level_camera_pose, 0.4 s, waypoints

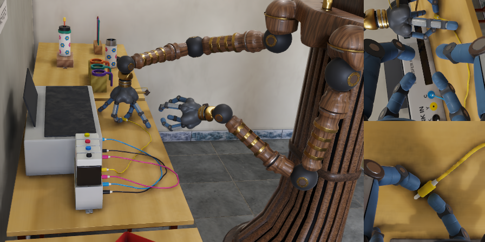R -199 958 2087, 0 100 0, -51 0 -86, 25, tips 0 -23 162, 146 0 158, 0 22 163, -143 0 160. L 2 833 1928, -82 28 49, 53 68 51, 54, tips 0 38 176, 33 0 175, 0 -35 175, -33 0 175. Base. Camera 959, 4 41 91, 100 -9 0
R450740772500600500449500414025t500500500i500500500m500500500r500500500 L501708732418528549553568551054t500500500i500500500m500500500r500500500 B500500500

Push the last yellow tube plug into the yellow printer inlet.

R450740772500600500449500414021t500503500m500496500r496500496 L501708732418528549553568551066t500505503i509500503m500492504r491500503
